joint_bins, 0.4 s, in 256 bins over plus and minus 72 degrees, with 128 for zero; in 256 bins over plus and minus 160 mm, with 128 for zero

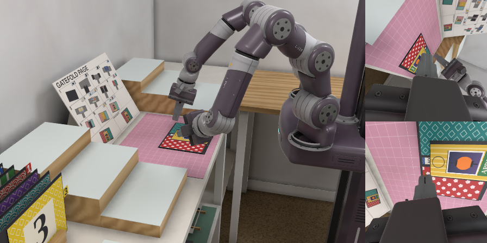R joints -19 35 14 89 -7 28 108, 535 -40 88, 25 3 -97, -96 -11 -25, 0. L joints 34 15 28 116 -93 -57 115, 446 228 156, 59 -60 -53, 37 -38 85, 0. Torso joints 701. Base. Camera 190 1340 713, 21 -89 -41, -97 -23 2

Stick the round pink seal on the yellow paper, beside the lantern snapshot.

127 130 128 125 121 129 145 0 128 128 128 128 128 128 128 0 128 128 128 128
